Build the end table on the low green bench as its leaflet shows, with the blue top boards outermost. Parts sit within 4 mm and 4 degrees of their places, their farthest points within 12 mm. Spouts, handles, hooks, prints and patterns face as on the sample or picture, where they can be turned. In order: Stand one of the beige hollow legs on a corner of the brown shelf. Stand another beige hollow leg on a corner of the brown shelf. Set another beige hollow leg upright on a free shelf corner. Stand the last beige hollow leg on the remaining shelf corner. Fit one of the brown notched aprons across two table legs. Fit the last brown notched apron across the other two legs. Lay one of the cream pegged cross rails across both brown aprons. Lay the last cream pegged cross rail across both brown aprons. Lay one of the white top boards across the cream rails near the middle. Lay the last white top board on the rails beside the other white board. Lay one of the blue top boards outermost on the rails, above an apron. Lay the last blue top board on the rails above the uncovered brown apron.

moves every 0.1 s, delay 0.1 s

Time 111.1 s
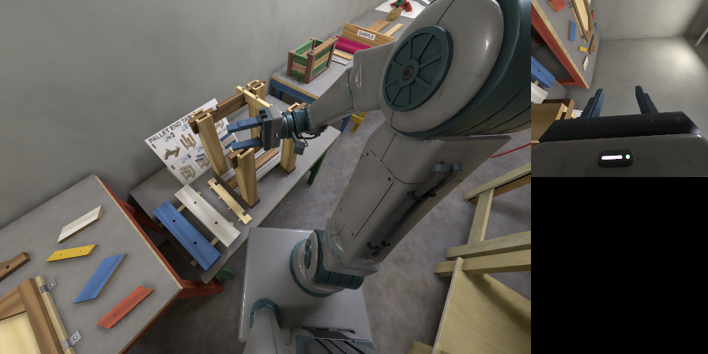C557 R466581332405503469499400492057e532518289

R444497505512497500500
R443502503513497500500
R444509501514497498500
R445514499515497497500
R448521498516497497500
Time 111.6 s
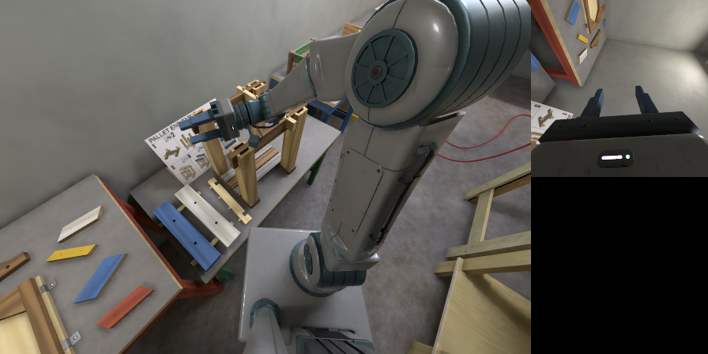C557 R441582334407511465499404473057e528520295

R450527496516497496500
R453534495516497494500
R457539494516497493497
R462544494516498492500
R467548494515498491500
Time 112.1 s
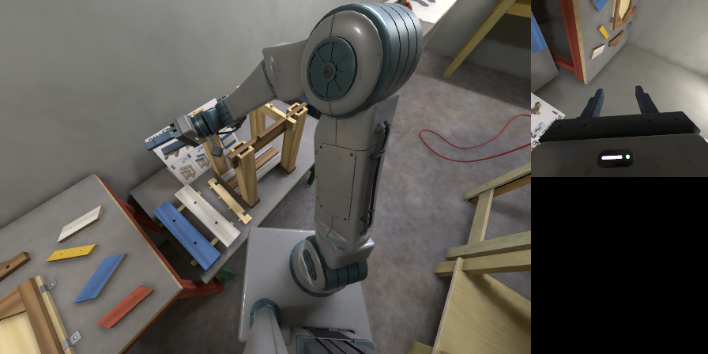C557 R416596332411528464494415448054e518525306

R473552494514498489500
R477555495513498488500
R483557496512499487500
R489558496511500486497
R497560498510500484500
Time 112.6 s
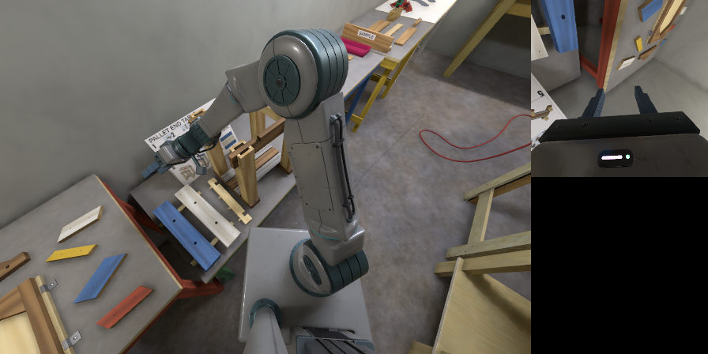C557 R402623329420552470483432429054e505533314

R503560500509501483500
R509559502507501482500
R515556503505502481500e469514495
R521553506503503481500e468513491
R526549508502504481500
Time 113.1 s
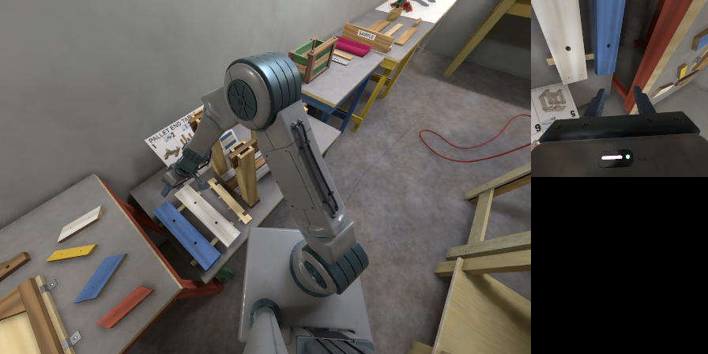C557 R405656329442579480462452421051e488542315

R530544510501504481500
R533538511500504480500
R535533512499504480500
R537530514498505481500
R538526515498505481500
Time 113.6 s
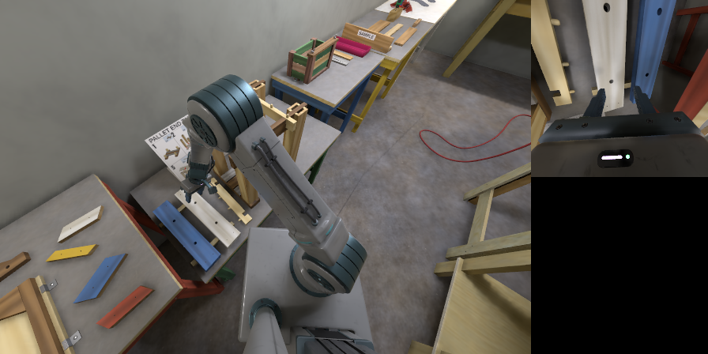C557 R420674334467593483445467424051e477548311

R539522515498505481500
R538518515498505481500e478518491
R538515516499504481500
R534512514499503482500
R529509512500502483500
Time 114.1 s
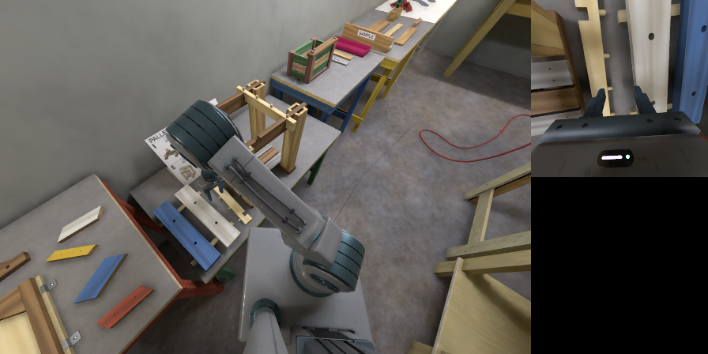C557 R441686343501598481430487430051e464559307

R519506508501501487500
R510503503502499491500
R504501501
hold
R500500501500500499500
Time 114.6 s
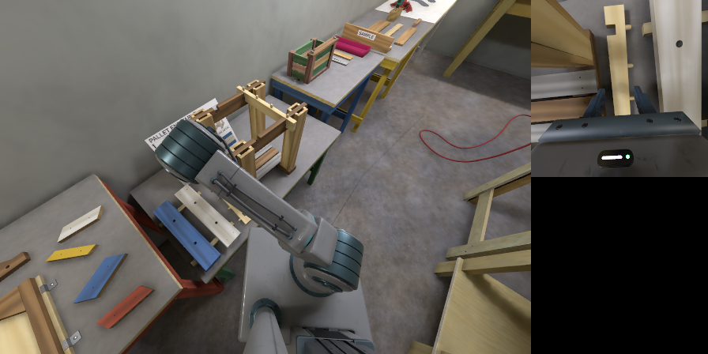C557 R448688346517597483428500431051e460563305

R500500500
R500500500500500500500
R501501500
R501507498
R501516497
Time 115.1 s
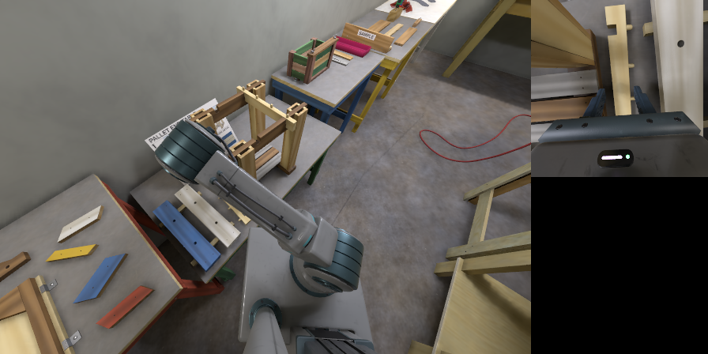C557 R448688346517597483428501431051e460563305

R502525496
R503529495499500501500
R503526496
R502520498e494514503
R500510499e495509499
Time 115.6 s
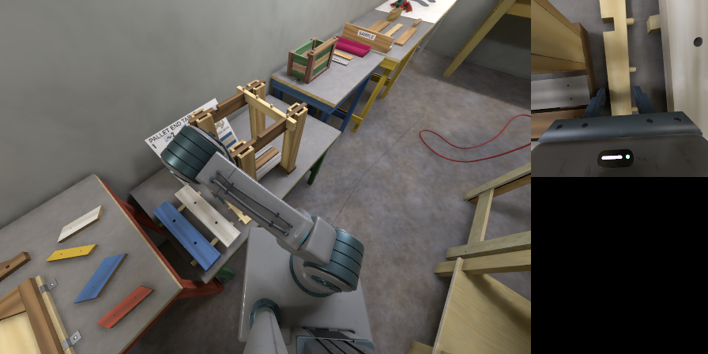C557 R449700344517597482428499431051e458570309

Re498503499
hold
R500500500500500500460
R500500500500500500460
R500500500500500500460
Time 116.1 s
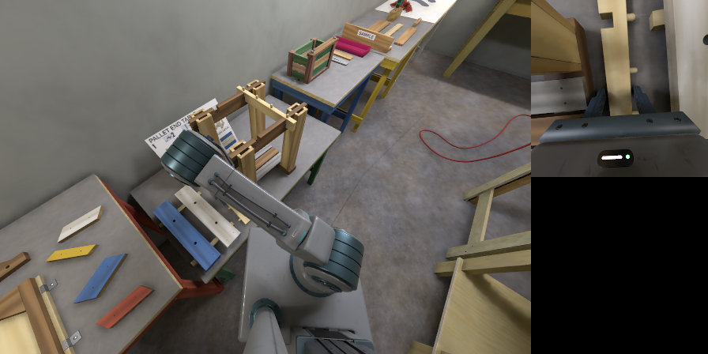C557 R449702344517597482428499431049e456572309

R500500500500500500490
R500499500500500500490
R500494500500500500490
R501487500
R500478500
R500473500
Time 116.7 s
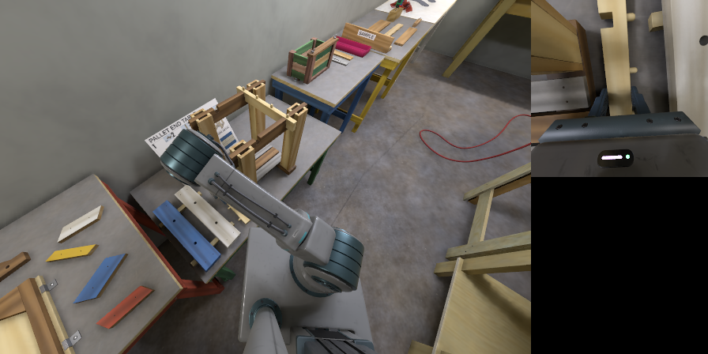C557 R450700344517597482428499431039e457571308

R500474500
R501481500
R501490500
hold
hold
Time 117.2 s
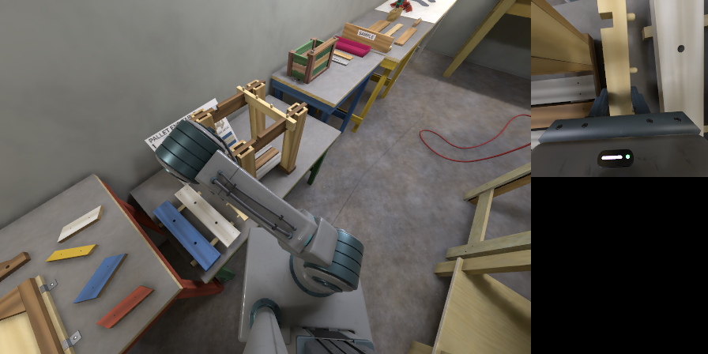C557 R450690344517597482428499431039e460563305

hold
R498492499501501501500
R494483498503503503500
R487473496506506506500
R480469494508508509500
R475469492510510511500
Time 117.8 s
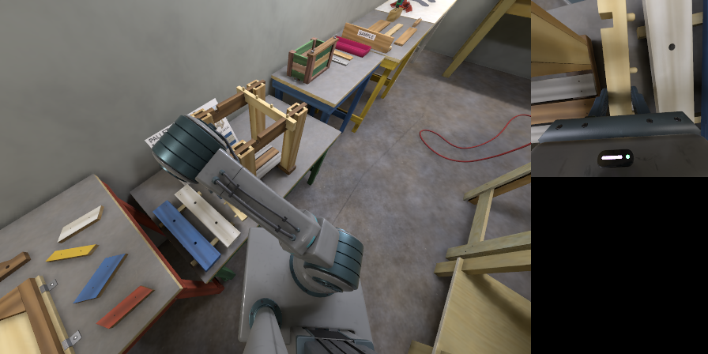C557 R447684343512598485425499434039e462557302

R473472492511511512500
R473475494511511512500e511477474
R475476495511511512500
R476477496510512512500
R478477498510512513500
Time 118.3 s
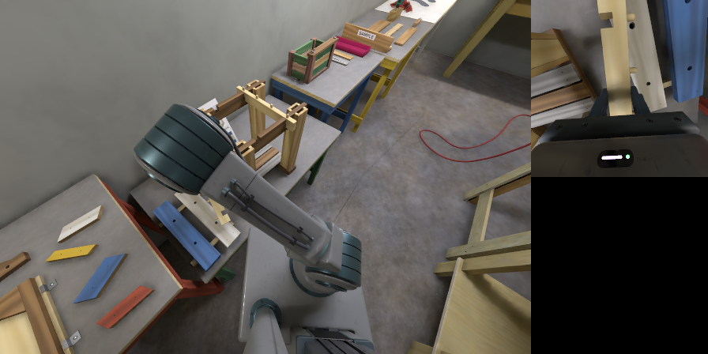C557 R434670340491599504415494448039e469544290

R479477499510512513500
R480477499510512512500
R481477499510513512500
R482478500510513512500
R484477502510513512500
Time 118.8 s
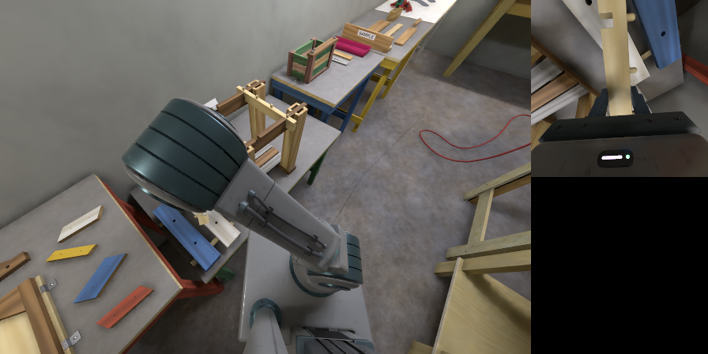C557 R423659339473593526408482466039e474537281

R485477503510512512500
R486476503510512512500
R487476504509513512500
R489476504509513512500
R490476505509513512500e502497487
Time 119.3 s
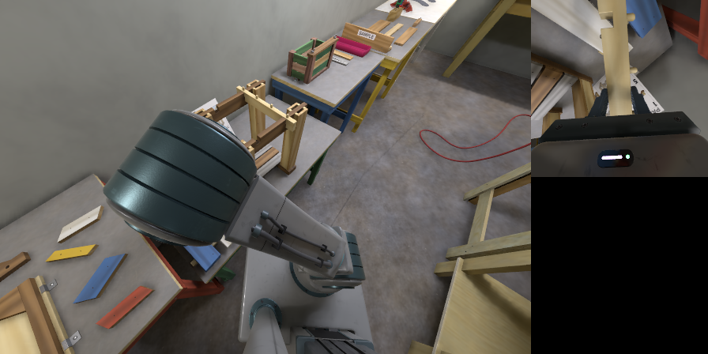C557 R415646341462578550408465485039e477533270

R493475507510513512500e503498489
R494475508509513512500e501499489
R495475507509513512500
R497474509509514512500
R499474509509514512500
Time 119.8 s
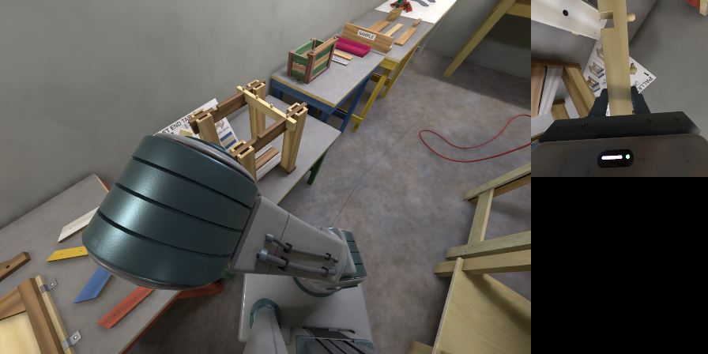C557 R411634344462562569414449497039e478533265

R500473510509514512500
R502473511508513512500
R504474512508514512500
R506474513508514512500
R508473512508514512500
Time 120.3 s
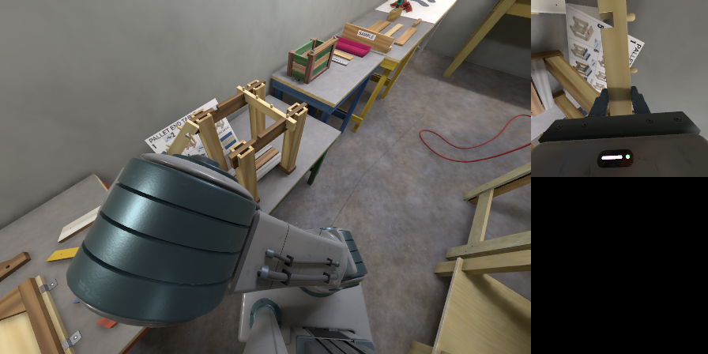C557 R412621350470542585428432508039e477533261

R511473513508514512500
R513473515508514512500
R515473516508514512500
R518474516508515512500
R521474517508515511500e497503498
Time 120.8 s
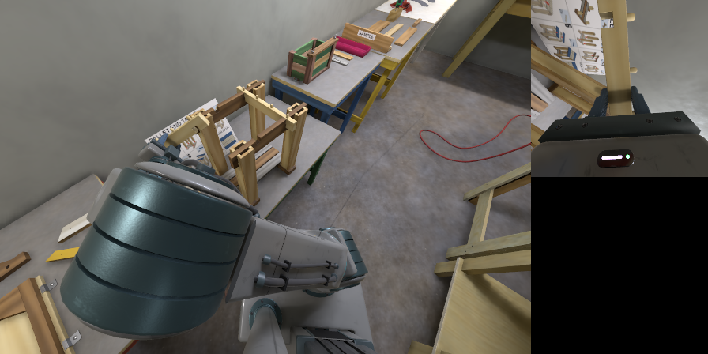C557 R417607357485525596447416513039e477534260

R524474518508515511500
R527474518507515511500
R532475519507515511500
R536477520507516511500
R541480521507516511500
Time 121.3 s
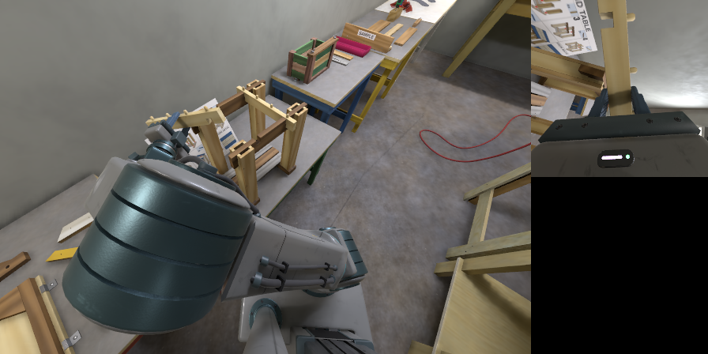C557 R430594366508511599468406513039e476534261

R547484521507516510500e501499506
R552489520506516509500e500500507
R556498517506517508500
R555507514506517508500
R544517508507516507500
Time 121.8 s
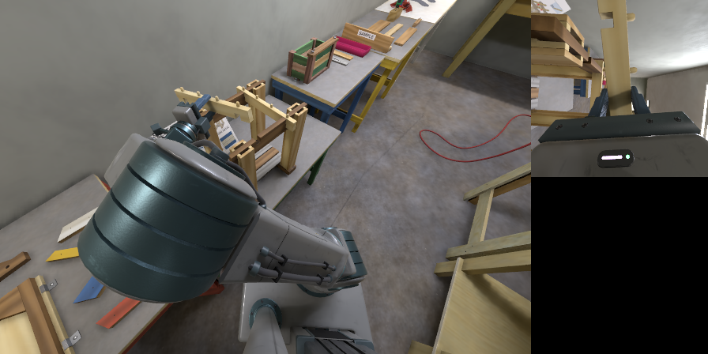C557 R455587376535503594488401508039e477533265

R529523503506513506500
R513523500504508504500
R504519500
R501511499
R500504499500500500500
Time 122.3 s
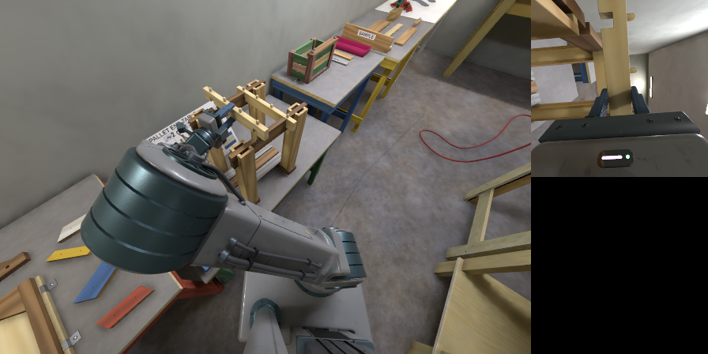C557 R468597378552499586498400501039e469540269

hold
hold
R499502500
R499504500
R499505499
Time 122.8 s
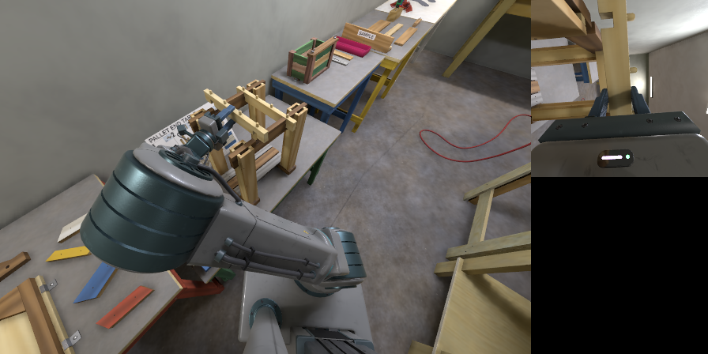C557 R468599378552499586498400501039e467541269

R499505499
R500506499
R500507500e492507498
R500510500e491509498
R500512499501500500500e491509500
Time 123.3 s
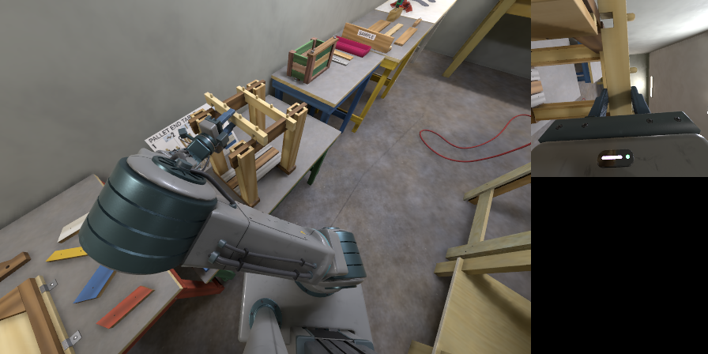C557 R468602378552499586498400501039e466543269

R500513500e492509502
R501514500
R500515500
R500515500
R500515501
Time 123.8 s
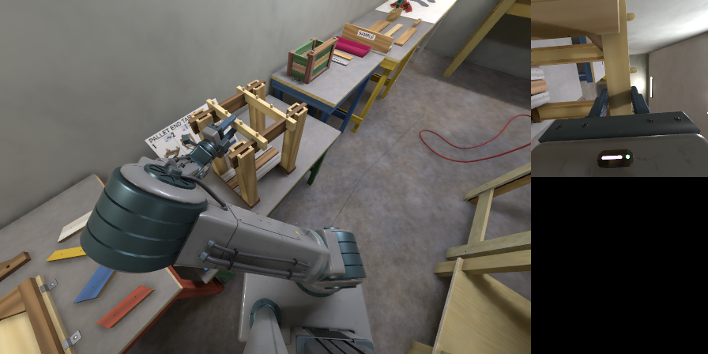C557 R467608378552499586496400501039e461547270

R500515500
R500510500
R500509500
hold
hold
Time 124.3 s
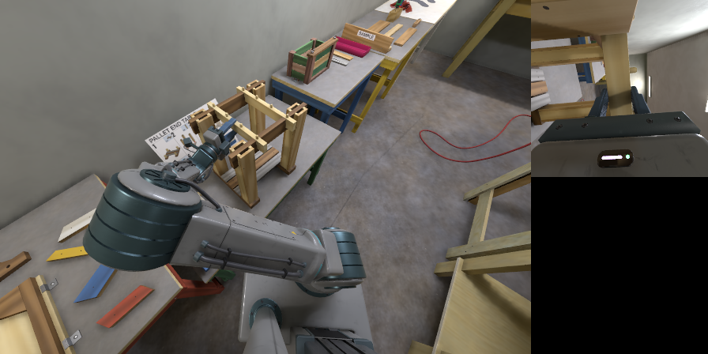C557 R467611378552496586497400498039e459551271

R500506500
R500504500497500502519
hold
hold
hold
R499499498
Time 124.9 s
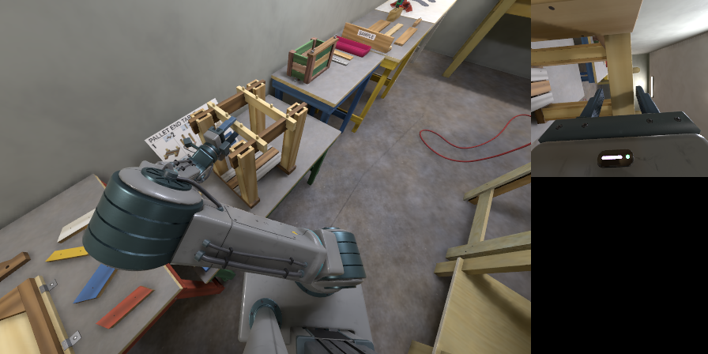C557 R468612378552499586498400500058e459550270

R495499492
R491499485500500499500
R487501480499497496500
R484503480497493493500
R484507484495489490500
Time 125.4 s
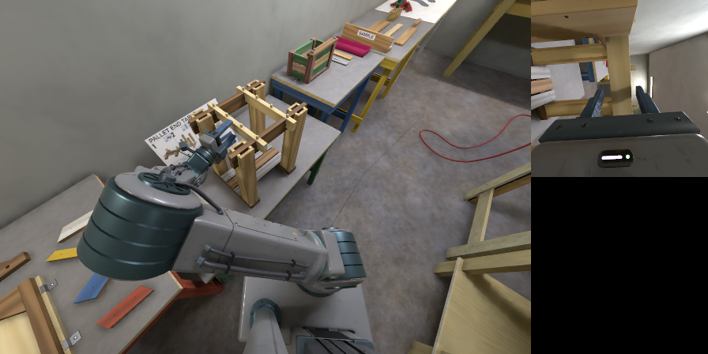C557 R463612372549499587495400501058e460548265

R486511488494487488500
R487515491494486487500
R487516491494486487500e499503488
R488517492493486487500e499503489
R488517492493486487500
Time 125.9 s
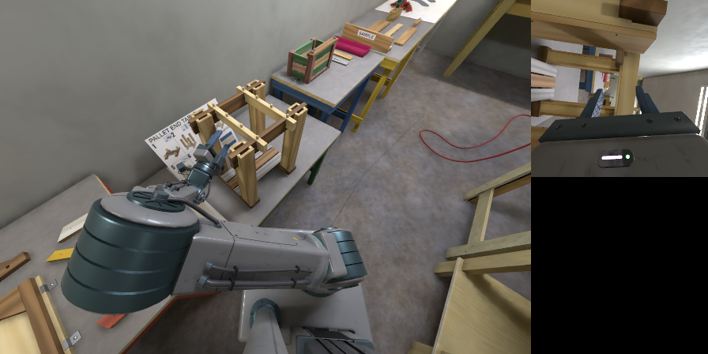C557 R457618366530500595475404507058e461548261

R488517492494486487500
R488518491494486487500
R488518491493486487500
R488518491493486487503
R487519490494486487500
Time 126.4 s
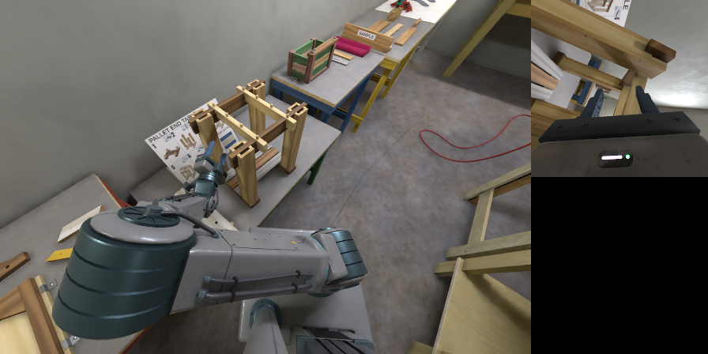C557 R450627362506507600451413509058e461549257

R487519489494486487509
R488519489494486487500
R489518489494486487509
R489519489494486487500
R489520488493486487508
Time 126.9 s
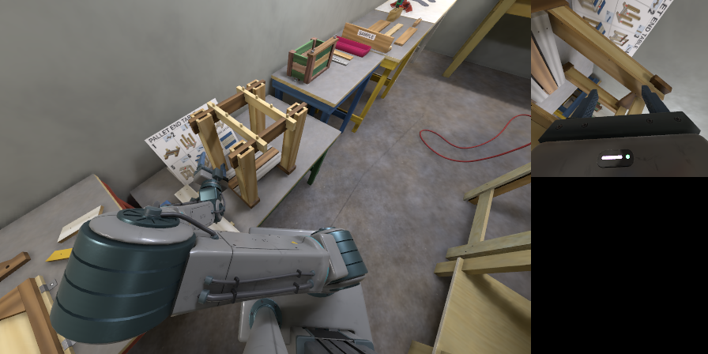C557 R444636356484519597431428503079e461549257

R489520488493486487500
R490519487494485486510
R489519487494485486500
R490520486494486487500
R490520486494486487500e501498505
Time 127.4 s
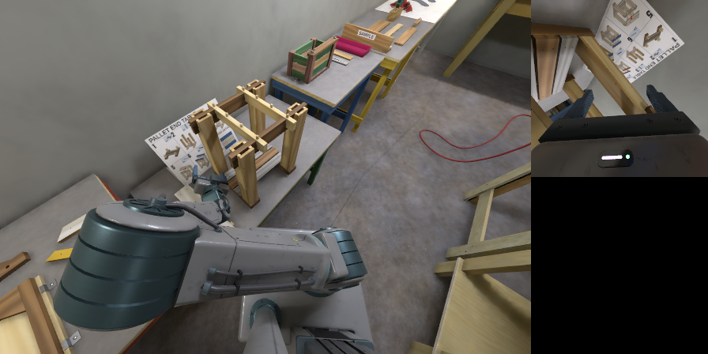C557 R438647349466537586415448489097e462547260

R491520485494486487500e501498505
R491520485494485487500e502497507
R491520484494485487503
R492520484493486487500
R492519484494486487500
